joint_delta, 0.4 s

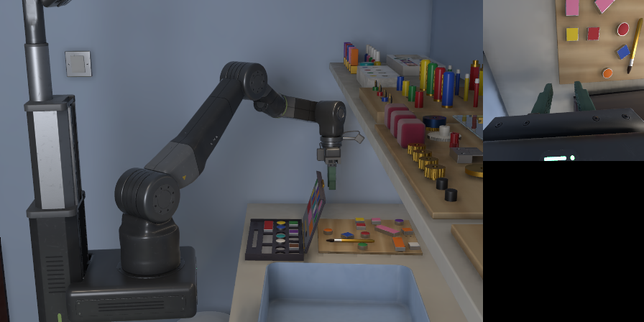R joints -46 64 40 -4 80 53, 599 437 122, 0 -10 -100, -11 -99 10, 37. Torso joints 425. Base. Camera 182 -1568 731, 7 97 -25, 100 -7 -2

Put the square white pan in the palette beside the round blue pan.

R585505506506473410500 B500500500
